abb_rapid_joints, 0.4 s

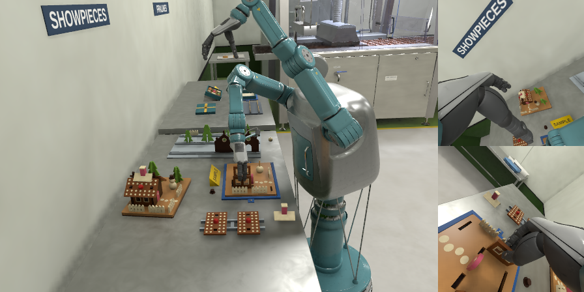R joints 133 0 -122 95 121 -22 2, 458 126 66, 0 1 -100, 24 97 1, 6, tips 15 36 124, 21 57 126, 5 58 124. L joints 160 -20 -49 6 56 -109 26, 496 9 525, 6 0 -100, -100 0 -6, 96, tips 15 12 123, 21 -106 124, 4 -106 125. Torso joints 204. Base. Camera 747 1290 711, -16 -91 -39, -98 20 -6
T_ROB_R: MoveAbsJ [132.6,0.3,-122.2,95.0,120.5,-22.5,1.9], vmax, fine, tool0;
T_ROB_R: g_MoveTo 5.9;
T_ROB_R: Set_thumb [15.1,36.3,124.4];
T_ROB_R: Set_index [21.1,56.9,125.5];
T_ROB_R: Set_middle [4.5,57.5,124.4];
T_ROB_L: MoveAbsJ [159.6,-19.6,-48.7,6.1,55.7,-108.7,25.5], vmax, fine, tool0;
T_ROB_L: g_MoveTo 96.0;
T_ROB_L: Set_thumb [15.2,12.0,123.1];
T_ROB_L: Set_index [21.2,-105.7,124.2];
T_ROB_L: Set_middle [4.1,-106.2,125.3];
Set_torso [203.7];
Set_base [0.0,0.0,0.0];

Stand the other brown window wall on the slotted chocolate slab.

T_ROB_R: MoveAbsJ [132.7,0.3,-122.4,95.3,120.3,-21.9,2.1], vmax, fine, tool0;
T_ROB_R: g_MoveTo 14.8;
T_ROB_R: Set_thumb [15.0,31.6,124.4];
T_ROB_R: Set_index [21.2,61.9,125.5];
T_ROB_R: Set_middle [4.5,61.3,124.4];
Set_base [-0.1,-0.1,0.0];
